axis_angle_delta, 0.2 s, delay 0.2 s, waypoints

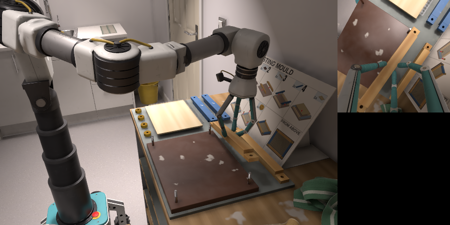R 619 -403 968, -7 10 -99, 100 5 -6, 29, tips 0 -30 200, 17 10 199, -10 7 199. Base. Camera 236 -1099 1459, 21 86 -47, 96 -27 -6

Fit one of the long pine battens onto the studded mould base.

position: 2.9 0.1 -0.5; rotation: -0.19 0.91 -0.37 0.9; gripper: 1.3; thumb: 0.0 0.9 -0.2; index: 0.0 -0.4 -0.1; middle: 0.3 -0.7 -0.2
base: 0.0 0.0 0.0
